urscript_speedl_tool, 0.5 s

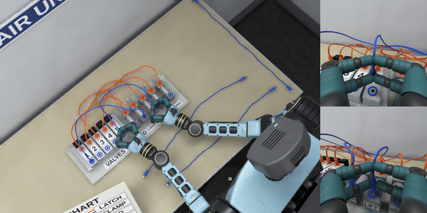R -115 1610 567, -87 -3 48, 48 0 87, 0, tips 19 -6 109, 19 7 109, -19 11 108, -19 -12 108. L -243 1591 453, -80 4 60, 60 -2 80, 0, tips 19 6 109, 19 -6 109, -19 -7 107, -19 6 107. Base. Camera 1703, -4 94 33, 100 4 0

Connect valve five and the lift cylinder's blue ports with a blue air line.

speedl(in_tool([-0.001, 0.000, 0.000, 0.00, 0.00, 0.00]), a=5) # right
rq_move(255) # right
set_thumb([0.000, 0.000, 0.000]) # right
set_index([0.000, 0.000, 0.000]) # right
set_middle([0.000, 0.000, 0.000]) # right
set_ring([0.000, 0.000, 0.000]) # right
speedl(in_tool([0.000, 0.000, 0.000, 0.00, 0.00, 0.00]), a=5) # left
rq_move(255) # left
set_thumb([0.000, 0.000, 0.000]) # left
set_index([0.000, 0.000, 0.000]) # left
set_middle([0.000, 0.000, 0.000]) # left
set_ring([0.000, 0.000, 0.000]) # left
set_base([0.000, 0.000, 0.000])
